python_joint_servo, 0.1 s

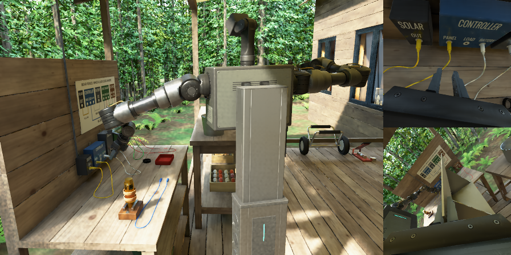R joints 96 83 -80 112 -32 44 -65, 484 -328 1364, 30 91 -29, 76 -42 -50, 3. L joints 13 71 -24 95 -67 -52 -25, 425 673 961, 25 52 -82, 90 -43 0, 25. Torso joints 886. Base. Camera -1148 442 1471, 96 -15 -23, -16 -99 -3
right.servo_j([1.684, 1.453, -1.393, 1.953, -0.564, 0.762, -1.138])
right.gripper.move(0.003)
left.servo_j([0.225, 1.236, -0.411, 1.653, -1.164, -0.911, -0.439])
left.gripper.move(0.025)
torso.move(0.886)
base.move(0.000, 0.000, 0.000)

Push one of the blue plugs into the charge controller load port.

right.servo_j([1.674, 1.457, -1.396, 1.952, -0.539, 0.766, -1.131])
right.gripper.move(0.000)
left.servo_j([0.069, 1.329, -0.436, 1.836, -0.983, -0.874, -0.524])
